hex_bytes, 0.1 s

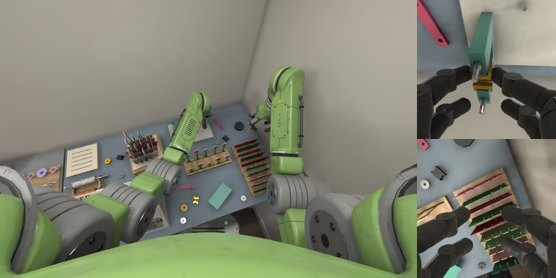R 219 607 385, -1 100 5, 99 2 -11, 30, tips 18 -23 146, 18 23 146, -18 23 146, -18 -23 146. L -39 747 546, 0 90 44, -97 10 -20, 15, tips 18 10 147, 18 -21 149, -18 -24 147, -18 24 146. Base. Head 0 62. Camera 850, 0 88 47, 100 0 0

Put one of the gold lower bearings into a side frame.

800800800800800800C1F80080080080080080080080080080080080083280A86A800800800FEE800800800800800800800800800800800800800800800800800
